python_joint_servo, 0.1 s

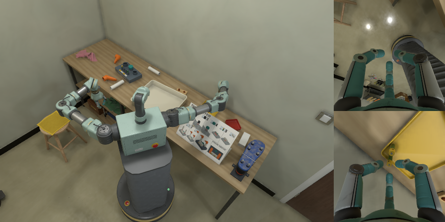R joints 68 90 -82 58 -111 84 76, 303 -785 76, 7 -12 -99, 67 74 -4, 32, tips 0 -24 146, 21 12 146, -21 12 146. L joints 89 42 -88 94 -122 108 -60, 525 221 136, -2 -6 -100, 22 -97 6, 26, tips 0 21 146, 18 -10 147, -18 -10 147. Torso joints 347. Base. Camera -748 156 1429, 61 -25 -75, -33 -94 5
right.servo_j([1.195, 1.572, -1.434, 1.012, -1.935, 1.472, 1.326])
right.gripper.move(0.032)
right.move_thumb(0.000, -0.024, 0.146)
right.move_index(0.021, 0.012, 0.146)
right.move_middle(-0.021, 0.012, 0.146)
left.servo_j([1.559, 0.732, -1.542, 1.641, -2.125, 1.884, -1.042])
left.gripper.move(0.026)
left.move_thumb(0.000, 0.021, 0.146)
left.move_index(0.018, -0.010, 0.147)
left.move_middle(-0.018, -0.010, 0.147)
torso.move(0.347)
base.move(0.000, 0.000, 0.000)

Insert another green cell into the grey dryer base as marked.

right.servo_j([1.156, 1.548, -1.457, 0.977, -1.872, 1.405, 1.333])
left.servo_j([1.559, 0.731, -1.543, 1.640, -2.125, 1.884, -1.042])
left.move_index(0.019, -0.011, 0.147)
left.move_middle(-0.019, -0.011, 0.147)
